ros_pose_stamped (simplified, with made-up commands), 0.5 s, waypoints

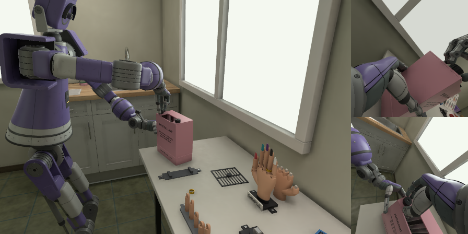R 467 86 237, 0 -1 -100, 47 88 0, 30, tips 15 24 124, 24 69 125, 6 69 125, -10 42 61. L 493 107 113, 32 -94 -9, -95 -32 0, 96, tips 14 14 122, 21 -104 125, 4 -98 127, -12 -99 123. Base. Camera 348 -1075 607, 16 93 -33, 99 -16 0
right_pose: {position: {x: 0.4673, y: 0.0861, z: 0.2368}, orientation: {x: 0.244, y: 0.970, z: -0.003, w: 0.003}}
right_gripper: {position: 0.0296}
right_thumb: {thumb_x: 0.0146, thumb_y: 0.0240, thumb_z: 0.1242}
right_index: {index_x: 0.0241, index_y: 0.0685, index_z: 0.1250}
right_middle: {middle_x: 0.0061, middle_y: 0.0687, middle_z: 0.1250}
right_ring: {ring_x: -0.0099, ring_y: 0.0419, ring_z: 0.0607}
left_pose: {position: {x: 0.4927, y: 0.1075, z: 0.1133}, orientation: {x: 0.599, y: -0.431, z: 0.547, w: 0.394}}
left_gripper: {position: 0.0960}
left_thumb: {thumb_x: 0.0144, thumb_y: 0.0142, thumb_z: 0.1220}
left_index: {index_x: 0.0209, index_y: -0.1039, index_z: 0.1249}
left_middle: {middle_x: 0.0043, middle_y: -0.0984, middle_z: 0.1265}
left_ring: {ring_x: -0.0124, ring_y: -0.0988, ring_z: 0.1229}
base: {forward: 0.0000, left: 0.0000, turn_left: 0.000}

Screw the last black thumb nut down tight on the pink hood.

right_pose: {position: {x: 0.4692, y: 0.0857, z: 0.2368}, orientation: {x: -0.180, y: 0.984, z: -0.001, w: 0.002}}
right_gripper: {position: 0.0292}
right_thumb: {thumb_x: 0.0143, thumb_y: 0.0238, thumb_z: 0.1236}
right_index: {index_x: 0.0241, index_y: 0.0687, index_z: 0.1249}
right_middle: {middle_x: 0.0060, middle_y: 0.0682, middle_z: 0.1249}
right_ring: {ring_x: -0.0098, ring_y: 0.0405, ring_z: 0.0661}
left_pose: {position: {x: 0.4928, y: 0.1073, z: 0.1130}, orientation: {x: 0.599, y: -0.431, z: 0.547, w: 0.394}}
left_gripper: {position: 0.0859}
left_thumb: {thumb_x: 0.0145, thumb_y: -0.0078, thumb_z: 0.1260}
left_index: {index_x: 0.0211, index_y: -0.0935, index_z: 0.1280}
left_middle: {middle_x: 0.0039, middle_y: -0.0875, middle_z: 0.1269}
left_ring: {ring_x: -0.0122, ring_y: -0.0967, ring_z: 0.1232}
base: {forward: 0.0002, left: -0.0002, turn_left: 0.000}
